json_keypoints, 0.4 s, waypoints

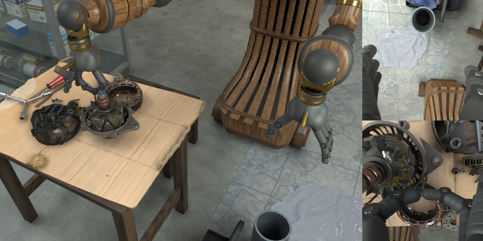R 683 -342 603, 5 10 -99, -2 -99 -10, 2, tips 0 -12 129, 23 89 140, 0 8 130, -23 86 141. L 579 237 577, 0 0 -100, 0 -100 0, 126, tips 0 76 145, 23 -74 147, 0 -74 147, -23 -74 147. Camera 1271 288 1242, -64 -37 -68, -48 88 -2
{"right": {"points": [676.1, -354.4, 722.4, 682.9, -331.2, 604.4, 682.4, -352.9, 602.1], "thumb": [0.0, -11.9, 129.4], "index": [23.0, 89.4, 139.7], "middle": [0.0, 7.6, 130.4], "ring": [-23.0, 86.3, 140.8]}, "left": {"points": [579.3, 236.8, 697.3, 579.2, 163.8, 577.2, 579.2, 309.9, 577.3], "thumb": [0.0, 75.8, 144.9], "index": [23.0, -74.1, 146.5], "middle": [0.0, -74.1, 146.5], "ring": [-23.0, -74.1, 146.5]}}

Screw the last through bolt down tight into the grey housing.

{"right": {"points": [675.7, -355.4, 722.4, 689.9, -336.2, 604.4, 674.9, -349.2, 602.1], "thumb": [0.0, -4.9, 125.1], "index": [23.0, 89.4, 139.4], "middle": [0.0, -2.3, 125.3], "ring": [-23.0, 79.3, 144.8]}, "left": {"points": [579.2, 236.9, 697.6, 579.2, 163.9, 577.6, 579.1, 310.0, 577.7]}}
